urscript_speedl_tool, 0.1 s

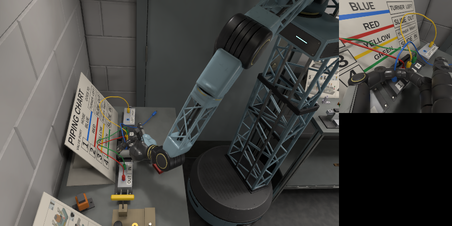R -116 870 714, -67 47 58, 65 0 76, 0, tips 0 -10 156, 30 107 171, 0 5 158, -30 110 169. Camera 955, 6 68 73, 100 -9 0

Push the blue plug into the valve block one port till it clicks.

speedl(in_tool([-0.029, -0.004, 0.016, 0.00, 0.00, 0.00]), a=5)
rq_move(254)
set_thumb([0.000, -0.025, 0.015])
set_index([0.000, -0.014, 0.003])
set_middle([0.000, 0.032, 0.026])
set_ring([0.000, 0.000, 0.000])
